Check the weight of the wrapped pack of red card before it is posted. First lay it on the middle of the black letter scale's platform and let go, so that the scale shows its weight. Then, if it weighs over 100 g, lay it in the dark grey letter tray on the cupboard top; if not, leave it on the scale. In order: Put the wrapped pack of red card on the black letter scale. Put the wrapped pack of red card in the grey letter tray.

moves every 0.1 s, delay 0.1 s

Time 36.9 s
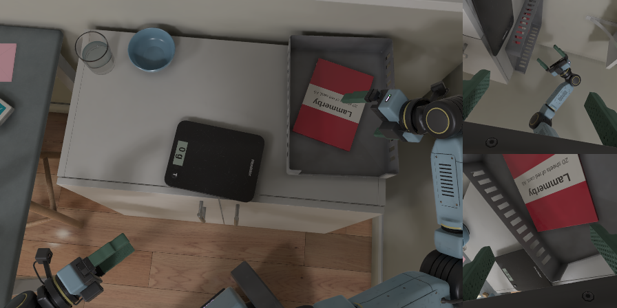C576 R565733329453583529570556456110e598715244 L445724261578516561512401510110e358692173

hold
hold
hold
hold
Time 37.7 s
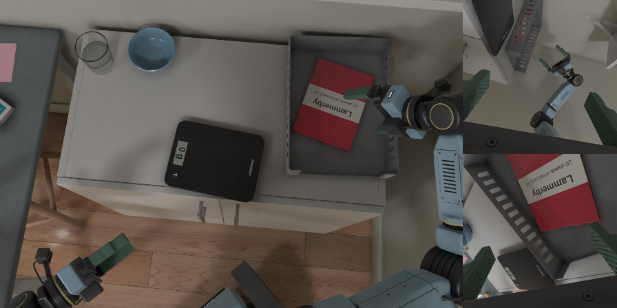C576 R566731330453583529570556456110e598714245 L445724261578516561512401510110e358692173

done
